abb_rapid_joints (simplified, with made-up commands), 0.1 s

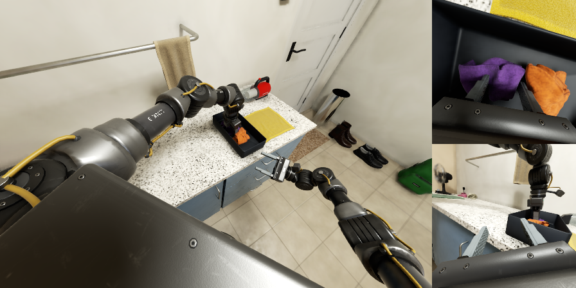R joints 41 14 -48 44 -63 49 158, 539 -10 315, 0 100 9, 93 -3 38, 70. L joints 82 6 -123 39 -51 12 -78, 715 204 277, 22 -1 -98, -51 -86 -10, 62. Torso joints 813. Base. Head 25 52. Camera 117 32 915, 56 26 -79, 42 -91 0
T_ROB_R: MoveAbsJ [41.4,13.8,-48.2,43.7,-63.1,48.5,157.6], v10, fine, tool0;
T_ROB_R: g_MoveTo 69.5;
T_ROB_L: MoveAbsJ [82.5,6.3,-122.9,39.3,-51.1,12.1,-78.0], v10, fine, tool0;
T_ROB_L: g_MoveTo 62.2;
Set_torso [813.0];
Set_base [0.0,0.0,0.0];
Set_head [25.0,52.0];

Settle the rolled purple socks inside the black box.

T_ROB_R: MoveAbsJ [41.6,13.8,-48.4,43.5,-63.1,48.7,157.6], v10, fine, tool0;
T_ROB_L: MoveAbsJ [81.9,5.8,-123.7,36.6,-50.8,14.2,-79.0], v150, fine, tool0;
T_ROB_L: g_MoveTo 54.4;
Set_base [0.0,0.2,0.0];
Set_head [24.9,52.0];
